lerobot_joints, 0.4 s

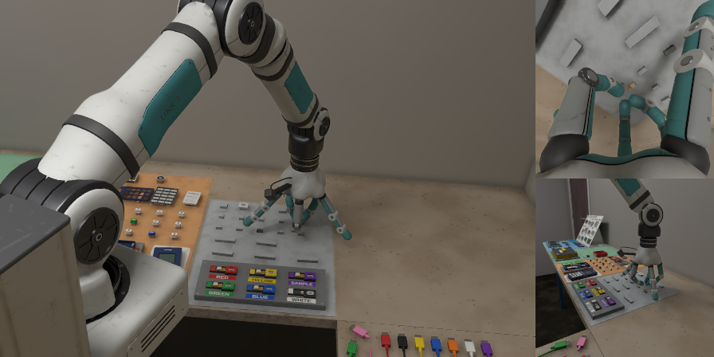R joints 6 57 82 0 41 -23, 669 -66 30, 0 0 -100, 96 29 0, 14, tips 0 -15 133, 109 -35 133, 8 12 133, -9 12 132, -108 -35 134. Torso joints 736. Base. Camera -356 -451 822, 77 35 -53, 44 -90 4
{"j1.pos": 6.4, "j2.pos": 56.6, "j3.pos": 82.5, "j4.pos": 0.3, "j5.pos": 40.9, "j6.pos": -23.5, "grip.pos": 9, "thumb_x.pos": 0.0, "thumb_y.pos": -14.9, "thumb_z.pos": 132.6, "index_x.pos": 109.1, "index_y.pos": -35.1, "index_z.pos": 132.6, "middle_x.pos": 8.2, "middle_y.pos": 12.0, "middle_z.pos": 132.5, "ring_x.pos": -8.6, "ring_y.pos": 12.2, "ring_z.pos": 132.5, "little_x.pos": -108.0, "little_y.pos": -34.8, "little_z.pos": 133.6, "t1.pos": 735.7, "forward.pos": 0.0, "left.pos": 0.0, "turn_left.pos": 0.0}

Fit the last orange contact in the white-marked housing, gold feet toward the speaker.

{"j1.pos": 5.2, "j2.pos": 58.6, "j3.pos": 80.7, "j4.pos": 0.2, "j5.pos": 40.8, "j6.pos": -25.9, "grip.pos": 9, "thumb_x.pos": 0.0, "thumb_y.pos": -15.0, "thumb_z.pos": 132.6, "index_x.pos": 113.4, "index_y.pos": -36.6, "index_z.pos": 128.4, "middle_x.pos": 8.2, "middle_y.pos": 12.1, "middle_z.pos": 132.5, "ring_x.pos": -8.6, "ring_y.pos": 12.3, "ring_z.pos": 132.4, "little_x.pos": -112.0, "little_y.pos": -36.1, "little_z.pos": 129.7, "t1.pos": 735.7, "forward.pos": 0.0, "left.pos": -0.1, "turn_left.pos": 0.0}
